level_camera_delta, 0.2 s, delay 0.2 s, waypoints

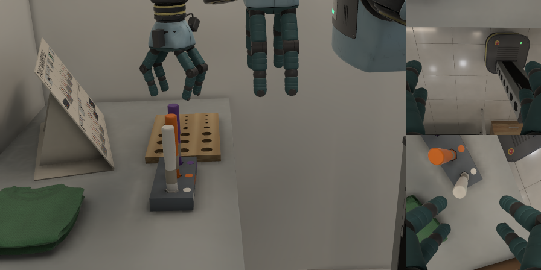R -67 300 1015, 0 100 -1, 86 -1 -51, 58, tips 18 -37 131, 19 37 131, -19 37 131, -19 -37 131. L 80 183 685, 0 100 0, 1 0 100, 112, tips 19 66 131, 19 -66 131, -19 -66 131, -19 66 131. Base. Camera 560, -2 37 93, 100 4 0

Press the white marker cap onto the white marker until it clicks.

R517482501501500500501t500500500i500500500m500500500r500500500 L500500500500500500500 B500500500
